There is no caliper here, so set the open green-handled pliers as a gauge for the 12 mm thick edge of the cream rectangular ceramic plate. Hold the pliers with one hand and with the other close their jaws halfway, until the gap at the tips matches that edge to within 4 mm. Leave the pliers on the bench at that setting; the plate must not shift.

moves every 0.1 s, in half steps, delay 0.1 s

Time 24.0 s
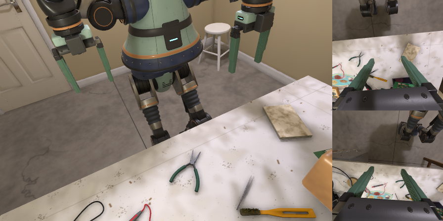C543 R443571357500600501590500544080e387497401 L546574368500600500590500543080e586524427

hold
R500504500 L500504500
R500514500e500514500 L500514500e500514500
R500528500e500530500 L500528500e500528500
R500540500e500540500 L500538500e500540500
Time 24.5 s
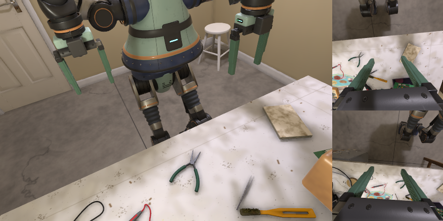C543 R443573358500600501590500544080e387499400 L546576368500600500590500543080e586526427

R500548500e499542498 L500548500e500544500
R500550500e500542497 L500552500e502546499
R500546500e499542498 L500546500e500544500
R500540500e500542500 L500540500e500540500
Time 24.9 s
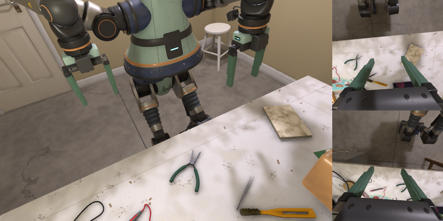C543 R443583357500600501590500544080e387508400 L546587368500600500590500543080e586535427

R500538500e500540500 L500538500e500540500
R500538500e500538500 L500538500e500540500
R500540500e500538500 L500540500e500540500
R500538500e500538500 L500538500e500538500
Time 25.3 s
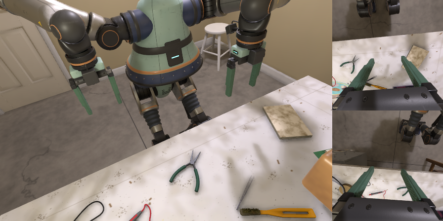C543 R443592357500600501590500544080e387517400 L546595368500600500590500543080e586544427

R500538500e500540500 L500538500e500538500
R500538500e501540502 L500538500e500538500
R500540500e501540502 L500540500e500540500
R500536500e500540503 L500538500e500540500
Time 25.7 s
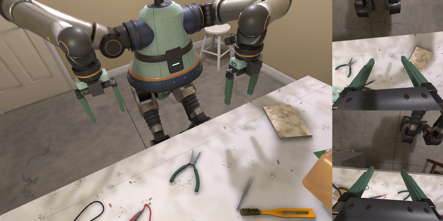C543 R443601357500600501590500544080e387525400 L546604368500600500590500543080e586553427

R500526500e500536503 L500526500e497532500
R500512500e500520503 L500512500e498516501
Le500506500
L500500500
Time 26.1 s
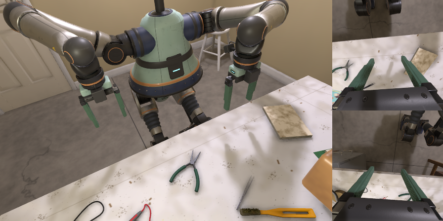C543 R443605357500600501590500544080e387533401 L546609368500600500590500543080e586559427

hold
hold
R513504490503512498492 L492502486493506500489
R528506477505524496484 L482504469487510500477
R539506466506532495500 L471508457486514501500
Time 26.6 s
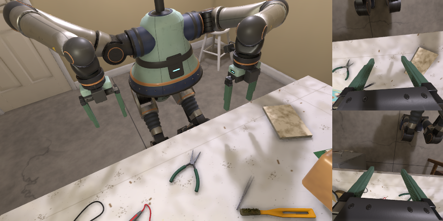C543 R444606357501600502591499540080e389532400 L545609367500600497591501541080e586560427

R546506458505534494486e537504455 L465508449483514500475
R548506454505534494500e533514451 L464508445483514500500
R548508454507534492492e531518452 L462506446483516500482
R551508455507534492500e530524450 L462506446481516501500
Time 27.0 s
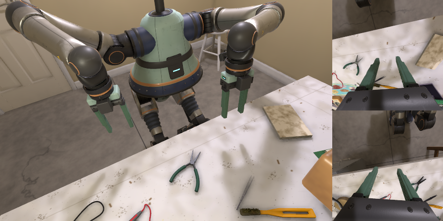C543 R454607348505600506598494516056e397532390 L538610357499599486595505531045e581561422

R549508456507534492491e529528451 L464508447481514501486
R548508454505534494500e529528456 L464508447481514501500
R548508454505534494492e532528459 L464510447482514499486
R548510454505534494500e535526464 L462510446482514499500
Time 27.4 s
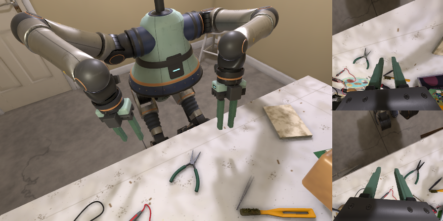C543 R465609338511599509599489490040e405537379 L529612345496596473598510519023e575563418

R549514456504534492492e535526467 L462512446481514501486
R551516458504532492500e537522470 L466514448481514501500
R551518458505534494500e543520473 L466516448483516500500
R547524460505534494500e539528471 L468520449483516500500
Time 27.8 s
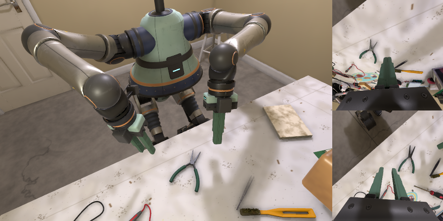C543 R476612328519598510592486464024e413542372 L521614333492592461599512507000e568566414

R545530467507532492500e532530476 L472524451483514500500
R537530475505530494500e524520485 L479520461483512500500
R524524485504526495500 L485518474486510501500
R512512493502514496500 L492510486490506500500
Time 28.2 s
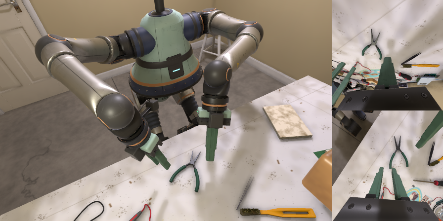C543 R485618321525596510580485441024e421548366 L515619323487586451599512494000e563571412

hold
hold
hold
R508522504 L497516490
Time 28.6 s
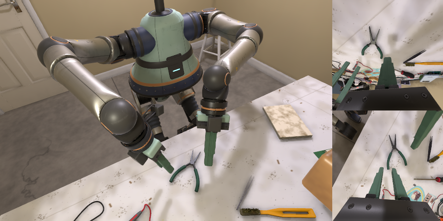C543 R487619320527596509576485436024e422549366 L514620321485584448599511491000e563572412

R516542508 L492532479501502502500
R519550509 L489542476
R516546505498500501500 L492538479
R510536503 L494528485
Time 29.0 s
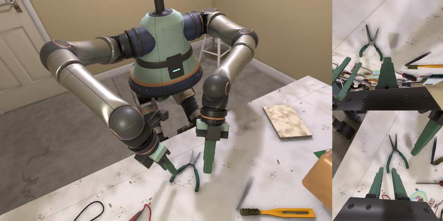C543 R490627322527596509576485437024e423551365 L512626317484584448599512490000e558576410

R507524502500500500476 L497518490
R504512502 L499510496
R503506500
hold
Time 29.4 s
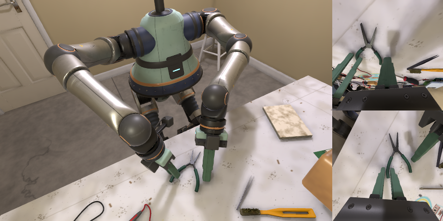C543 R491632322527596509576484437010e425553364 L512630315484584448599512490000e554579409

hold
hold
L493500498
L488500497
L483500497
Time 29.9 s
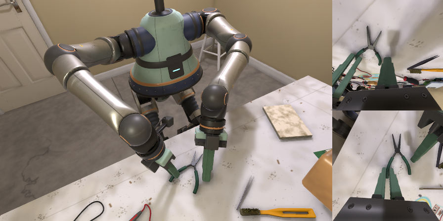C543 R492632322527596508576484437009e425553364 L511630315484584448599512490000e554579409

L486500495
L485500496
L485502496
L488502497
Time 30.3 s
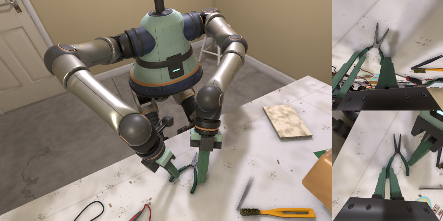C543 R492632322527596508576484437009e425553364 L508630314484584448599512490000e550579409

L492500499
L497500500
hold
hold
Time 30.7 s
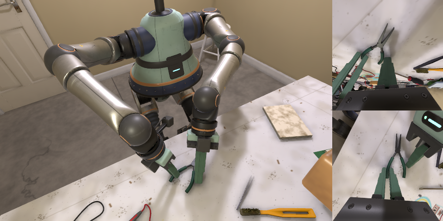C543 R492632322527596508576484437009e425553364 L506630314484584448599512490000e548580408

R497504500500500500515
hold
hold
hold
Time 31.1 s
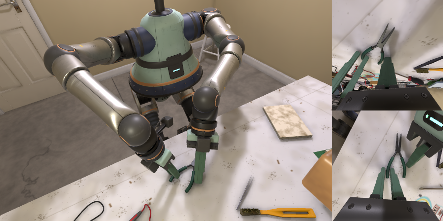C543 R491633322527596508576484437018e425553364 L506630314484584448599512490000e548580408

R500498500
R497486500 L510492503
R490466497 L517480510
R478442497 L523456525e553466511
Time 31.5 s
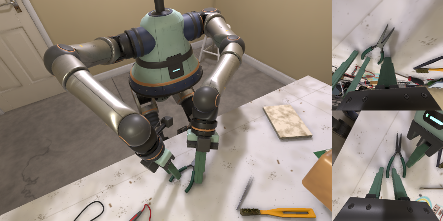C543 R491632322527596509576484437024e425553364 L506630314484584448599512490000e549579409

R466422495 L522436543
R459412495 L523426555
R458412494 L526426558
R461424494 L523432555
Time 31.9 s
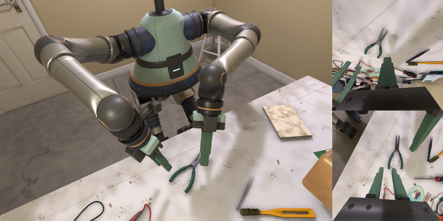C543 R484616321527596508576484437024e419547367 L511618322485584448599512490000e563571412

R470444497 L518444544
R483472497 L509468526
R496492498 L503490508
hold
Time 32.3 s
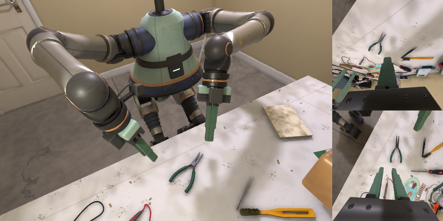C543 R478603320527596508576484437024e416543370 L516606332485584448599512490000e572565417

hold
hold
hold
hold
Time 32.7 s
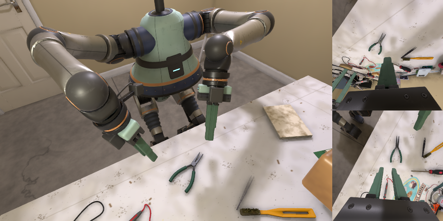C543 R478603320527596508576484437024e416543370 L516606332485584448599512490000e572564416

hold
hold
hold
hold
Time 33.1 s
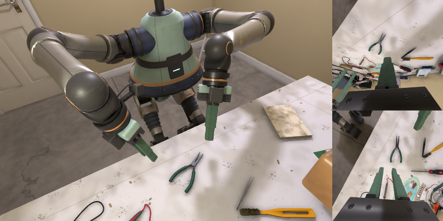C543 R478603320527596508576484437024e416543370 L516606332484584448599512490000e572565416

hold
hold
hold
hold
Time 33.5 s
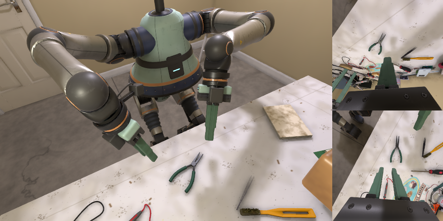C543 R478603320527596508576484437024e416543370 L516606332484584448599512490000e572565416

done
